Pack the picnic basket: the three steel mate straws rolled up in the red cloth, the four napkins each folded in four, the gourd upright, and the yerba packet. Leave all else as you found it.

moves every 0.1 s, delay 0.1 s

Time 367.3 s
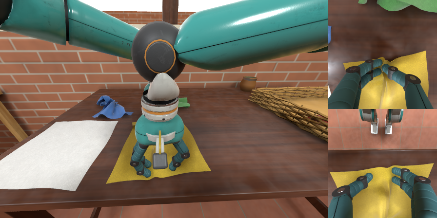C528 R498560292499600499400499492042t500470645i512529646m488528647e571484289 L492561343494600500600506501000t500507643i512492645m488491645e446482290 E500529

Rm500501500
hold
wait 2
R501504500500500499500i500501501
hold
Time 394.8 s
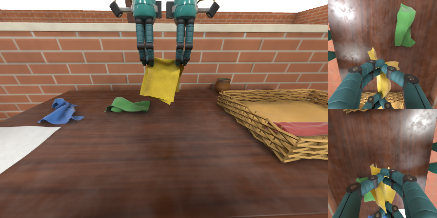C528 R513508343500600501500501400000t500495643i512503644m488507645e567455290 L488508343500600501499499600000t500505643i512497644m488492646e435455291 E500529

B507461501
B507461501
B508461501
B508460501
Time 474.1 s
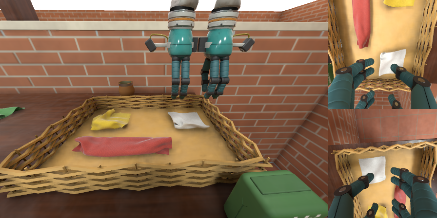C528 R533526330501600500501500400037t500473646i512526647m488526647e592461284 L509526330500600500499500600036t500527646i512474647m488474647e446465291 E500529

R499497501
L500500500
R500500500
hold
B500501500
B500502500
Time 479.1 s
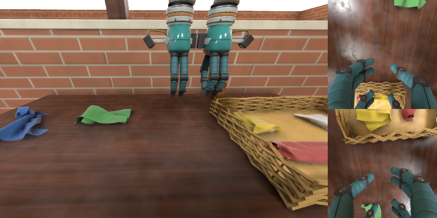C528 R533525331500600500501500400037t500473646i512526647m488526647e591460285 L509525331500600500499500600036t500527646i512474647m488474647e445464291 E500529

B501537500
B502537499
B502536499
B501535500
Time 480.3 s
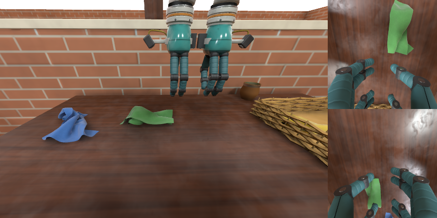C528 R533525331500600500501500400037t500473646i512526647m488526647e591460285 L509525331500600500499500600036t500527646i512474647m488474647e445464292 E500529

B501526500
B501524499
B501523499
B501522500
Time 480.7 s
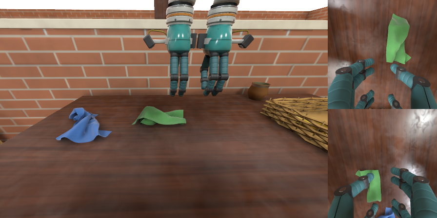C528 R533525331500600500501500400037t500473646i512526647m488526647e591460285 L509525331500600500499500600036t500527646i512474647m488474647e445464292 E500529

B501520500
B500519500
B500517500
B501516500
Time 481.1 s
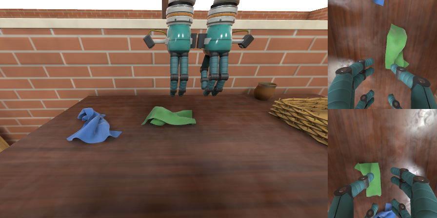C528 R533525331500600500501500400037t500473646i512526647m488526647e591460285 L509525331500600500499500600036t500527646i512474647m488474647e445464291 E500529

B501514500
B500513500
B500511500
B500509500
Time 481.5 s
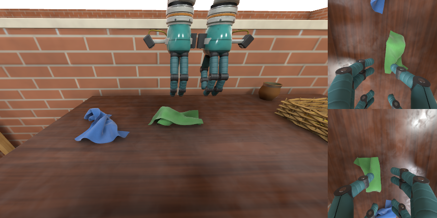C528 R533525331500600500501500400037t500473646i512526647m488526647e591460285 L509525331500600500499500600036t500527646i512474647m488474647e445464291 E500529

B500507500
B501506500
B501505500
hold
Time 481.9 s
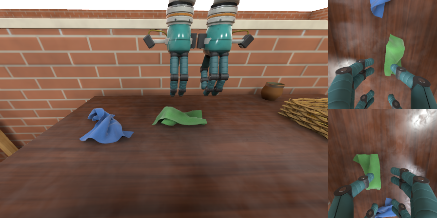C528 R533525331500600500501500400037t500473646i512526647m488526647e591460285 L509525331500600500499500600036t500527646i512474647m488474647e445464292 E500529

hold
hold
hold
hold
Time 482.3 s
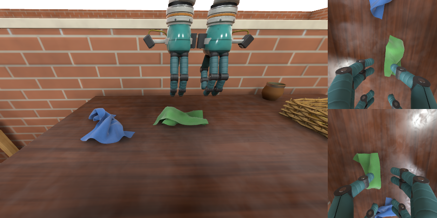C528 R533525331500600500501500400037t500473646i512526647m488526647e591460285 L509525331500600500499500600036t500527646i512474647m488474647e445464292 E500529

hold
R500502500500503500500 L499502500500503500500
R500505501500507500500 L498504501500507500500
R500508501500512500500 L496507502500512500500
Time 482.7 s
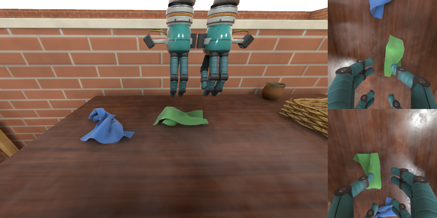C528 R533525331500600500499500400037t500473646i512526647m488526647e591461285 L509525331500600500501500600036t500527646i512474647m488474647e445464292 E500529

R500509501500515500500 L494509503500515500500
R501510502500515500500 L494510503500516500500
R501510502500516500500 L495509503500516500500
R500510501500516500500 L495509503500515500500
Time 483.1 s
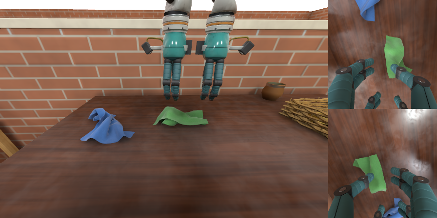C528 R533529331500600500479500402037t500473646i512526647m488526647e591463285 L506529332500600500521500598036t500527646i512474647m488474647e443466292 E500529

R500509501500516500500 L495509503500515500500
R500509502500516500500 L495509502500516500500
R500509502500515500500 L495509502501516500500
R500509501500516500500 L495509502501516500500
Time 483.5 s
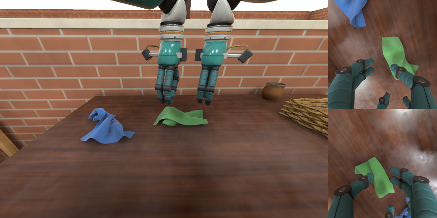C528 R533533332500600499455500411037t500473646i512526647m488526647e590465285 L504533333500600500544500590036t500527646i512474647m488474647e442468292 E500529

R500509501500516500500e499501500 L495509502500516500500
R500508502500516500500 L496508503500516500500
R500508502501516500500 L496508503500516500500
R500508501501515500500 L496509502500516501500
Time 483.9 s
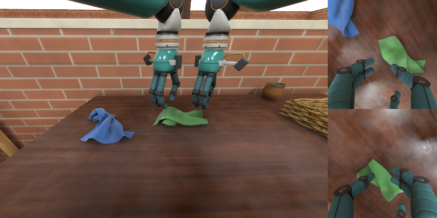C528 R533537333501600499435500424037t500473646i512526647m488526647e589466286 L502537334500600500565500576036t500527646i512474647m488474647e441471291 E500529

R500508501500515501500 L496509501500515500500
R500507502500516501500 L496508501500515499500
R500507502500516500500 L496508502501515499500
R500506502500516500500 L496507502501515497500
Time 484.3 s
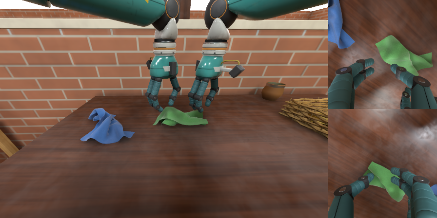C528 R533541333500600500419500442037t500473646i512526647m488526647e589469286 L500541334501600500581500558036t500527646i512474647m488474647e440473291 E500529

R500506502500516500500 L496506501501514495500
R499505502500515500500 L496506501502514495500
R499505502500515500500 L495505502502514495500
R499504502500516501500e498500501 L496505501501514494500
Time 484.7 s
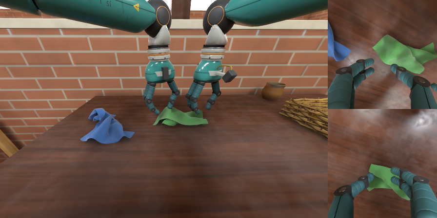C528 R533543334500600500407500463037t500473646i512526647m488526647e588470286 L498544335507600501592493539036t500527646i512474647m488474647e435475291 E500529

R499504502500516501500 L496506501501513494500
R499505502500516500500 L497506501502513495500
R499506502500516500500 L497507501502514495500
R500507502500516500500 L497508501501514494500
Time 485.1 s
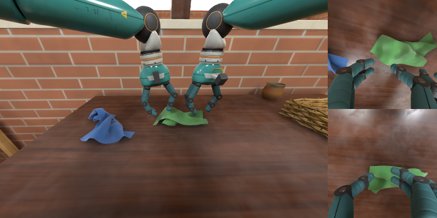C528 R532545335499600500401499487037t500473646i512526647m488526647e587471286 L497546336515599501597485519036t500527646i512474647m488474647e429478290 E500529

R500508501500515500500 L498511501501513495500
R499512500500512500500 L499516501501510496500
R500514500500508500500 L501521500501507497500
R501514500 L502521500
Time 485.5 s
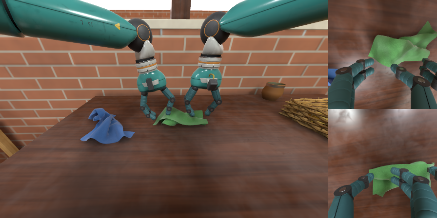C528 R532549335499600500400499509037t500473646i512526647m488526647e586474286 L496551336523597499597477500036t500527646i512474647m488474647e427482289 E500529

R500510500 L502516500500501500500
R500506500 L501508500
hold
hold
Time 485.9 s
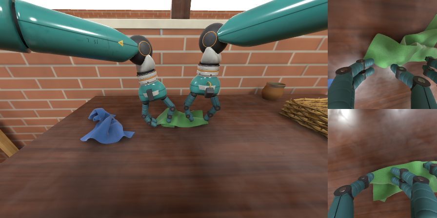C528 R532554335499600500401499513037t500473646i512526647m488526647e586476286 L497558336524597499597476496036t500527646i512474647m488474647e428486288 E500529

hold
L499500502500500499500
L498499504500500498500
L498499505500500497500
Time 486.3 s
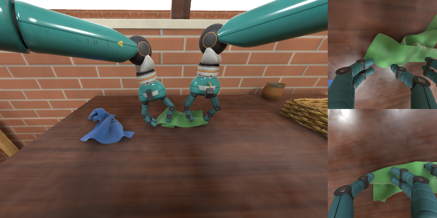C528 R532554335499600500401499512037t500473646i512526647m488526647e586476286 L497558337525597499597475496036t500527646i512474647m488474647e428486288 E500529

L498500504500500497500
L498502502
L499503501
hold
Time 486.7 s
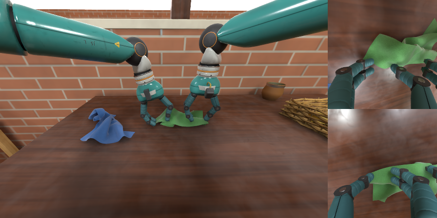C528 R532554335499600500401499512037t500473646i512526647m488526647e586476286 L496558338528596499596472496036t500527646i512474647m488474647e427487288 E500529

L501501500
hold
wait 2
L500501500
hold
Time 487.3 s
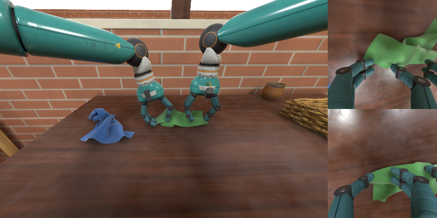C528 R532554335499600500401499512037t500473646i512526647m488526647e586476286 L496559338528596499596472496036t500527646i512474647m488474647e427487288 E500529

L500502500
L501502500
hold
hold
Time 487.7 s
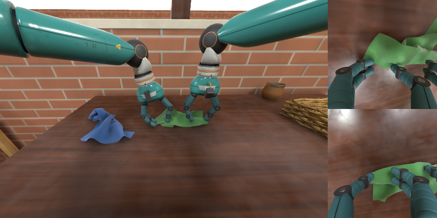C528 R532554335499600500401499512037t500473646i512526647m488526647e586476286 L496559338528596499596472496036t500527646i512474647m488474647e428488288 E500529

hold
L499501498
L499501494
L498501491
L498502491
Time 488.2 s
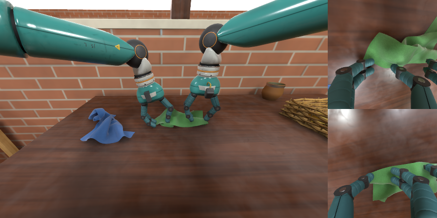C528 R532554335499600500401499512037t500473646i512526647m488526647e586476286 L496559337528596499596472496036t500527646i512474646m488474647e427488287 E500529

L498502491
L497502490m500499500
L497502490
L497502490
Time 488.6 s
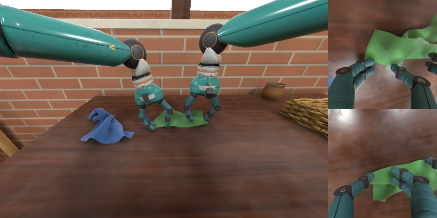C528 R532554335499600500401499512037t500473646i512526647m488526647e586476286 L495560333528596499596472496035t500527646i512475646m488475647e423488287 E500529

L497502490m500498500
L498502491i500497501
L498502491m500497500
L497502490
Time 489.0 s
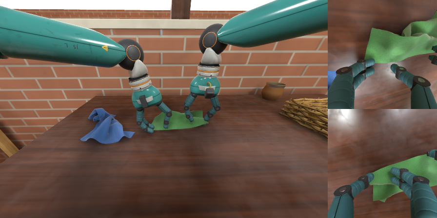C528 R532554335499600500401499512037t500473646i512526647m488526647e586476286 L494560329528596499596472496035t500527646i512476646m488475646e420488286 E500529

L497502490
L498502490i500496502m500498501
L498502491
L497503490i500495501
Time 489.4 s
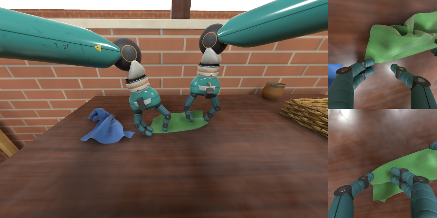C528 R532554335499600500401499512037t500473646i512526647m488526647e586476286 L493560325528596499596472496036t500527646i512476646m488474646e416487285 E500529

L497503492
hold
Li500495501
hold
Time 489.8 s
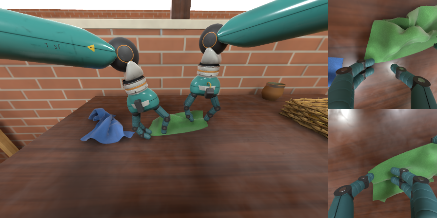C528 R532554335499600500401499512037t500473646i512526647m488526647e586476286 L493560322528596499596472496036t500527646i512475646m488474646e414487284 E500529

Li500495501m500498501
R500500500500499500500 L500502499
R500501499500495500500 L500500499499500502500i500494502
R500502498500490500500 L500497500500499504500
R501503497500486500500 L500495501500499506500i500495501m500499500
R501504497500484500500e502498499 L500495503500499508500i500498500m500501500
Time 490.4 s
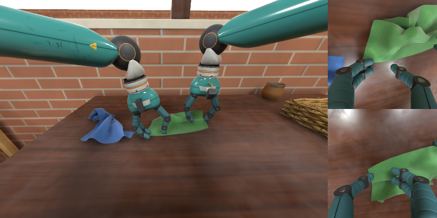C528 R532554335499600500400499505037t500473646i512526647m488526647e586477286 L493559322525597499597475497038t500527646i512472648m488473647e415486285 E500529

R501505497500485500500 L501498505500498510500i500503499
R501506497500486500500 L500502508500497512500i500504499
R501508497500486500500 L501504510500497515500i500504499
R501508498500489500500 L501505509500498513500
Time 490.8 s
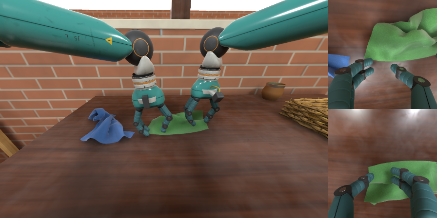C528 R533556334499600500402499481037t500473646i512526647m488526647e587477286 L492558324510599499599490500038t500527646i512472647m488473647e423483288 E500529

R501508499 L501505504
R500507499500499500500 L499505500500500502500
hold
L500501500
